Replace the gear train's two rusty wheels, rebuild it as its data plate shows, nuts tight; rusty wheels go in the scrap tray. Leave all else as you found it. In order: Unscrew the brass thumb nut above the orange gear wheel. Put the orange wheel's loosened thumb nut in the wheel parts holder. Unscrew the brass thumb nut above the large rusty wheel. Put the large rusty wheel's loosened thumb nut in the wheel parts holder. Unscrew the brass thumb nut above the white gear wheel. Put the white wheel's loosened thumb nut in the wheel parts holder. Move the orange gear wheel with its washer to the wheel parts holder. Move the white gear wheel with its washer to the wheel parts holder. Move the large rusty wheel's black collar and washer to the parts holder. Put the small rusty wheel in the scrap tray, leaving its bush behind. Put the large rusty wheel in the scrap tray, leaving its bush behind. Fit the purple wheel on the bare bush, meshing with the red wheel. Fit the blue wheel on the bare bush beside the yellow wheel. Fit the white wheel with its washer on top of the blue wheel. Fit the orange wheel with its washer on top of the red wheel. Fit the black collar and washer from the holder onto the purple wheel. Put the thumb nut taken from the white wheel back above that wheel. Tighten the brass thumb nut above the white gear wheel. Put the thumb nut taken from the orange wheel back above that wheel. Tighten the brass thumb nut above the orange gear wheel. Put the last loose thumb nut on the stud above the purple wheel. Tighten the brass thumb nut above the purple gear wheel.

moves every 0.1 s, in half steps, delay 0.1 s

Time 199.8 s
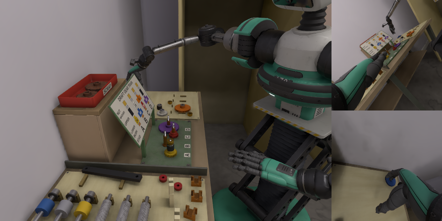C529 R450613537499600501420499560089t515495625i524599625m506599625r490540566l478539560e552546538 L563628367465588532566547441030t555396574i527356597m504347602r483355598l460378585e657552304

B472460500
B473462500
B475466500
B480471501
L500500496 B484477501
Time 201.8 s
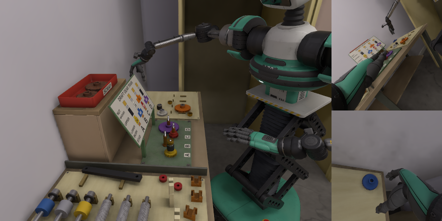C529 R448612569499600500420499560089t515495625i524599625m506599625r490540566l478539560e550546566 L567628398465588531566547441030t555396574i527356597m504347602r483355598l460378585e661552335

R438558505
R460576505
R480576502
R494562502
R500544500
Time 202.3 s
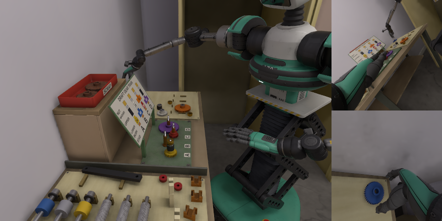C529 R435626570500600500420500560089t515495625i524599625m506599625r490540566l478539560e536550555 L567628398465588531566547441030t555396574i527356597m504347602r483355598l460378585e661552335

R500522500
hold
R500500502500500500500
hold
hold
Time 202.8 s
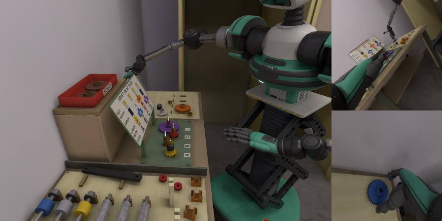C529 R435632570499600501420499560089t515495625i524599625m506599625r490540566l478539560e534552553 L567628398465588531566547441030t555396574i527356597m504347602r483355598l460378585e661552335

R496514494
R492530488500498500500
R494540486
R498534494
R500520498
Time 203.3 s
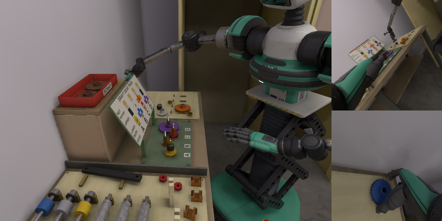C529 R434636568500600501419499559089t515495625i524599625m506599625r490540566l478539560e532555550 L567628398465588531566547441030t555396574i527356597m504347602r483355598l460378585e661552335

hold
hold
Rt500502500i500497500m500497500
R500504500t500508500i500492500m500491500
Rt500511500i500488500m500487500
Rt500511500i500489500m500487501
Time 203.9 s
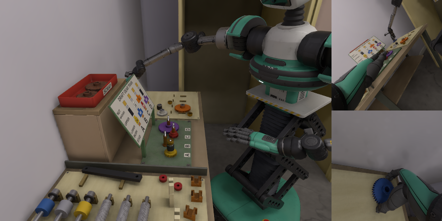C529 R433639568499600501419499559084t515497625i524595626m506598625r490540566l478539560e531556549 L567628398465588531566547441030t555396574i527356597m504347602r483355598l460378585e661552335

Rt500511500i500494500m500487501
Rt501503500i500499500m500499500
Rt501512500i499495500m500495499r500501498l501500498
Rt501521500i499490500m500491499r500500497
Rt502525499i499488500m500489499l501500497
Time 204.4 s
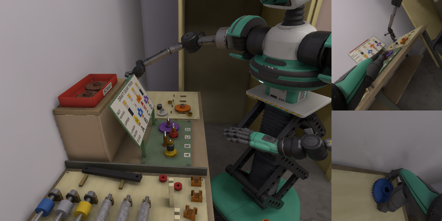C529 R433639568499600501419499559072t515502624i524590625m506589625r490540565l479539559e531556549 L567628398465588531566547441030t555396574i527356597m504347602r483355598l460378585e661552335

Rt502526499i499486500m500487499r500500497
Rr500500497l501500497
hold
Rr500500497l500500498
Rl500500498
hold
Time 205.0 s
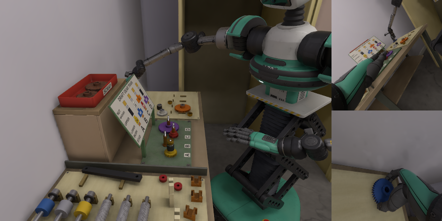C529 R433639568499600501419499559070t515503624i524588625m506588625r490540560l479539554e531556549 L567628398465588531566547441030t555396574i527356597m504347602r483355598l460378585e661552335

R500502500r500501498l500501498
R500498500
R500494500
R500490500r500501499l500501499
R500482500
R502476500
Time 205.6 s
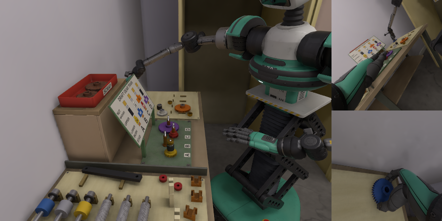C529 R433638568500600501419499559070t515503625i524588625m506588625r490541557l478541552e532555549 L567628398465588531566547441030t555396574i527356597m504347602r483355598l460378585e661552335

R502480500t501526498r499501499l500501499
R500486500
hold
hold
hold
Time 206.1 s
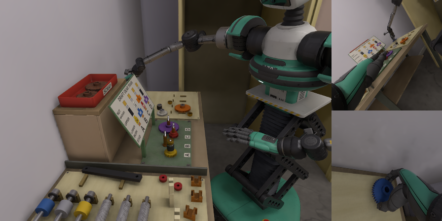C529 R433635568499600501419499559069t515503625i524588625m506588625r490542556l478542551e532554550 L567628398465588531566547441030t555396574i527356597m504347602r483355598l460378585e661552335

R502476500
R504454498500498500500
R514428490500494500500
R530418478500490500500
R553424457500486500500
R575444439500484500500
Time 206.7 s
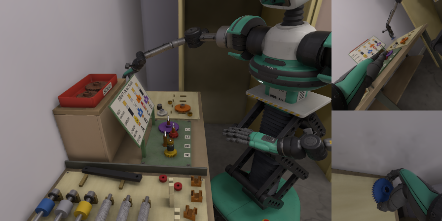C529 R437622565499600501417499555069t515504625i524589625m506588625r490542556l478542551e541548560 L566628398465588531566547441030t555396574i527356597m504347602r483355598l460378585e661552335

R587468427500480500500
R591484423500480500500
R593494423498478498500e567496537
R593494423498478498500e562500531
R593494421498476498500e560502525
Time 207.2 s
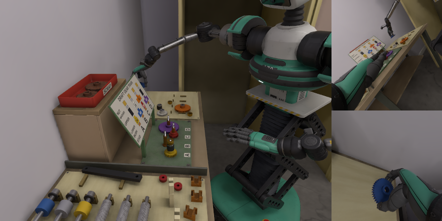C529 R456616549499600501409498542069t515504625i524589625m506588625r490542556l478542551e556545569 L567628398465588531566547441030t555396574i527356597m504347602r483355598l460378585e661552335

R593492421500476500500
R595498421500476498500
R593496423500476498500
R591496421498474498500
R591496421500474498500e538498509
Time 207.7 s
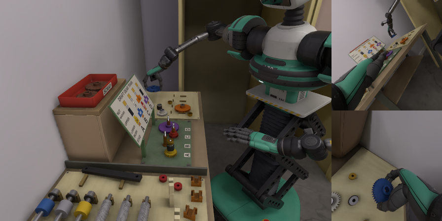C529 R481615528499600501402498521069t515504625i524589625m506588625r490542556l478542551e571544574 L567628398465588531566547441030t555396574i527356597m504347602r483355598l460378585e661552335

R585496415500474498500t500525498r500501500
R575492407500474500500
R556494397498472498500
R536494387498472498500
R514494384500474498500
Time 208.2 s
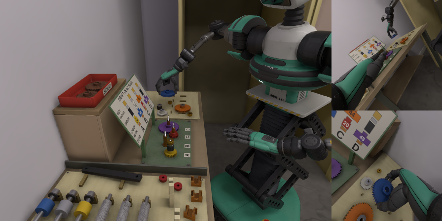C529 R498614508499600500400499501070t514503624i524588625m506588625r490543556l478542551e572544574 L567628398465588531566547441030t555396574i527356597m504347602r483355598l460378585e661552335

R500492382500476500500
R492492382500476500500
R490492382500476500500
R488492382500476500500
R488492382500478500500
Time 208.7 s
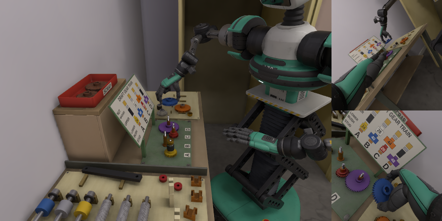C529 R498613479500600500402500480069t514503624i524588625m506588625r490543556l478542551e547547564 L567628398465588531566547441030t555396574i527356597m504347602r483355598l460378585e661552335

R488490382500478500500e413502417
R490490382498478500500e423500411
R488490382498480502500e431498407
R490494384498482502500e441504405
R488498388500484502500e449504403
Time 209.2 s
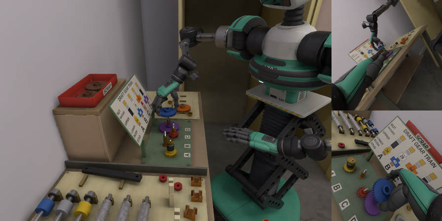C529 R495612449500600500408500462069t514503624i524588625m506588625r490543556l478542551e526548543 L567628398465588531566547441030t555396574i527356597m504347602r483355598l460378585e661552335

R490504398500486500500e461506411
R493518430498490500500e477510436
R497524464e490512468
R498520492e498508490
hold
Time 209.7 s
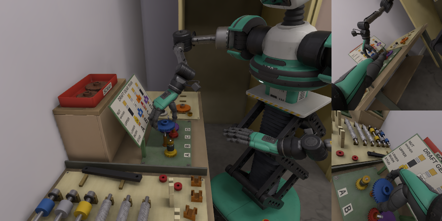C529 R493616428500600500412500452069t514503624i524588625m506588625r490543556l478542551e518550524 L567628398465588531566547441030t555396574i527356597m504347602r483355598l460378585e661552335

hold
hold
hold
hold
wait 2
R500496502t502525498
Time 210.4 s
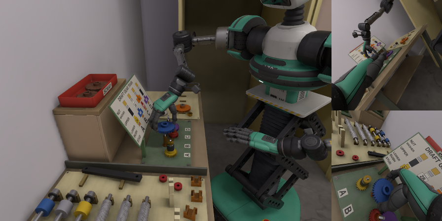C529 R493617428499600499412499452069t514503624i524588625m506588625r490543556l478542551e518551524 L567628398465588531566547441030t555396574i527356597m504347602r483355598l460378585e661552335

hold
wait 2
R504498498
R504504494
R504514494
R502522498
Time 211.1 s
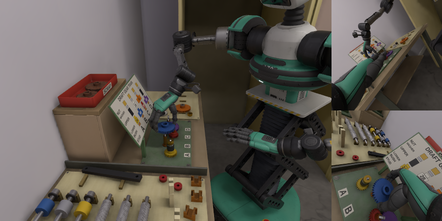C529 R493617427499600499412499452069t515503624i524588625m506588625r490543556l478542551e517551524 L567628398465588531566547441030t555396574i527356597m504347602r483355598l460378585e661552335

R502526500
R502526498
R502520498
R502512500
R498506502
